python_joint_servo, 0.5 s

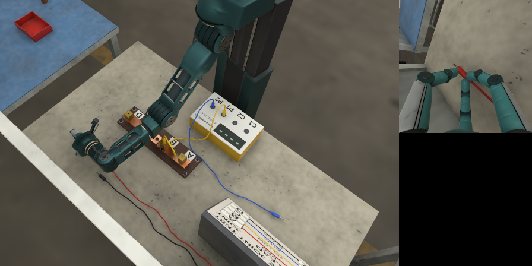R joints -5 39 51 -81 -85 -91, 620 -157 54, 12 -64 -76, -13 74 -66, 14, tips 0 -25 152, 10 5 151, -8 5 150. Torso joints 675. Base. Camera 624 554 1228, -31 -34 -89, -78 62 4
arm.servo_j([-0.088, 0.682, 0.889, -1.412, -1.477, -1.580])
arm.gripper.move(0.014)
arm.move_thumb(0.000, -0.025, 0.152)
arm.move_index(0.010, 0.005, 0.151)
arm.move_middle(-0.008, 0.005, 0.150)
torso.move(0.675)
base.move(0.000, 0.000, 0.000)

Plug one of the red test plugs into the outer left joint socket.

arm.servo_j([-0.079, 0.682, 0.940, -1.396, -1.486, -1.630])
arm.gripper.move(0.000)
arm.move_thumb(0.000, -0.025, 0.153)
arm.move_index(-0.002, -0.001, 0.144)
arm.move_middle(0.002, -0.001, 0.143)
